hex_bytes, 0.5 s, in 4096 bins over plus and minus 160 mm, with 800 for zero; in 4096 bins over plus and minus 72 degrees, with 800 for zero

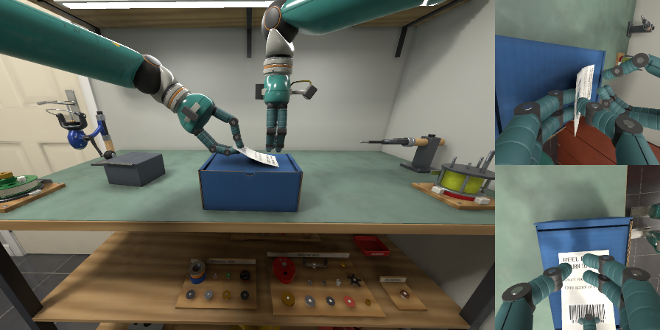R 63 90 394, 0 100 2, -5 2 -100, 12, tips 0 -16 146, 12 14 146, -12 14 146. L -26 91 387, 77 63 -1, 63 -77 -1, 0, tips 0 6 145, 12 -7 146, -12 -7 147. Base. Head 0 20. Camera 1010, 0 34 94, 100 0 0

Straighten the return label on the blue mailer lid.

6FD7E19427E48047FFE6380080080080080080080080080080179881E88180A80AFFF800800800800800800800800800800800800800800
